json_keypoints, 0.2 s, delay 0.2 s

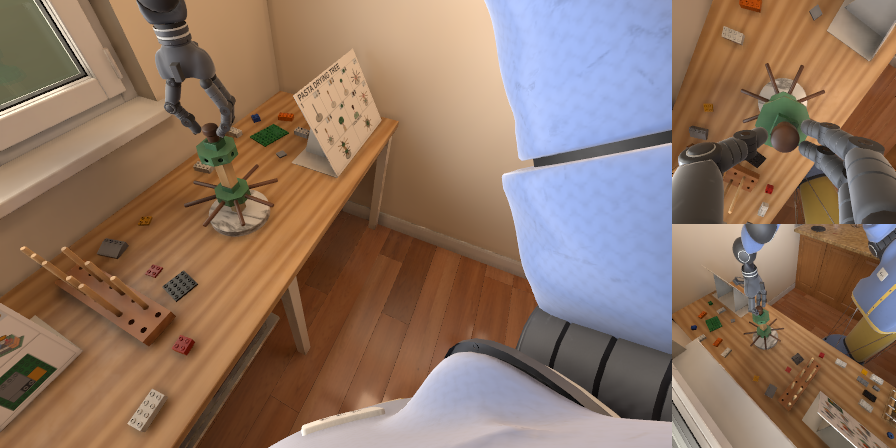R 825 -12 308, -1 -1 -100, -41 -91 2, 41, tips 0 -33 176, 15 31 178, -15 31 178. Base. Camera 128 -34 689, 59 -26 -76, -40 -91 0
{"arm": {"points": [827.1, -10.1, 427.8, 837.8, 16.0, 307.3, 812.8, -39.8, 308.5], "thumb": [0.0, -32.6, 176.2], "index": [15.2, 31.2, 178.2], "middle": [-15.2, 31.0, 177.6]}, "base": [0.0, 0.0, 0.000]}

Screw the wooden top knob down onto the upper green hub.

{"arm": {"points": [823.9, -9.2, 428.5, 812.3, 16.4, 308.0, 834.8, -40.2, 309.2], "thumb": [0.0, -32.7, 176.1], "index": [15.2, 31.1, 178.2], "middle": [-15.2, 31.1, 177.6]}}
